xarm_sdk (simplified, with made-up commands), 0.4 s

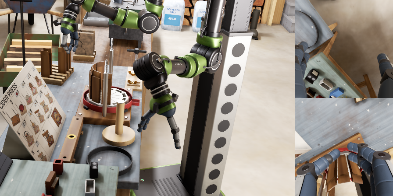R 510 -285 249, -7 -6 -100, -69 -72 9, 13, tips 0 -16 145, 12 15 146, -12 15 147. L 355 453 211, 0 0 -100, -50 86 0, 126, tips 0 75 145, 12 -74 147, -12 -74 147. Base. Camera 838 1478 905, -35 -83 -44, -93 35 8
right.set_servo_cartesian([510.0, -285.3, 249.2, 175.0, 0.5, -43.9])
right.set_gripper_position(90)
right.move_thumb(0.0, -15.6, 145.2)
right.move_index(11.5, 15.0, 146.4)
right.move_middle(-11.5, 14.6, 146.7)
left.set_servo_cartesian([355.4, 453.0, 210.6, -179.9, -0.3, -149.8])
left.set_gripper_position(850)
left.move_thumb(0.0, 75.2, 145.4)
left.move_index(11.5, -74.1, 146.5)
left.move_middle(-11.5, -74.1, 146.5)
base.move(0.0, 0.0, 0.0)

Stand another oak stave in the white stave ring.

right.set_servo_cartesian([568.2, -415.6, 238.9, 175.3, 0.2, -35.3])
right.set_gripper_position(92)
right.move_thumb(0.0, -15.3, 145.1)
right.move_index(11.5, 14.9, 146.3)
right.move_middle(-11.5, 14.5, 146.7)
left.set_servo_cartesian([355.4, 453.0, 210.6, -180.0, -0.3, -149.8])
base.move(-0.1, 0.1, 0.0)
